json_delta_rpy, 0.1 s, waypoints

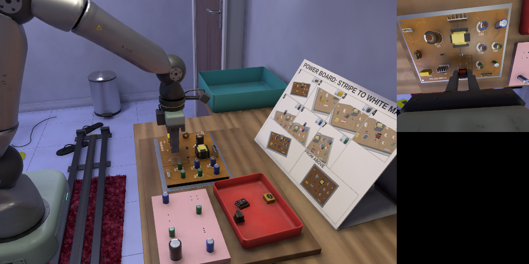R 469 82 78, -1 0 -100, 0 -100 0, 20. Base. Camera 381 -693 561, 17 85 -49, 98 -21 -1

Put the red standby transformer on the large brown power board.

{"arm": {"position": {"x": 0.0, "y": 0.0, "z": -14.0}, "rotation": {"roll": -0.1, "pitch": -0.6, "yaw": 0.0}, "grip": 0.17}, "base": {"forward": 0.0, "left": 0.5, "turn_left": 0.0}}
